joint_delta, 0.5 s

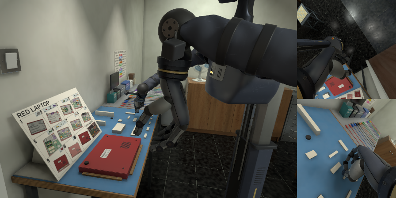R joints 36 68 -69 101 32 -85 126, 430 -483 55, 1 0 -100, 14 -99 0, 5, tips 18 32 106, 18 60 108, 7 44 66, -10 42 59, -22 40 54. L joints 74 80 -62 118 92 -99 -157, 444 380 331, 62 -16 -77, 74 -21 64, 31, tips 15 -24 124, 21 -70 125, 4 -69 125, -12 -69 122, -28 -72 110. Torso joints 798. Base. Camera 484 724 522, -11 -95 -29, -99 10 4

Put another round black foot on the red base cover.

R576352478478470403463497t500502499i500497499m500500500r500500500l500500500 L500500500500501500499501t500500500i500500500m500500500r499501500l500500499
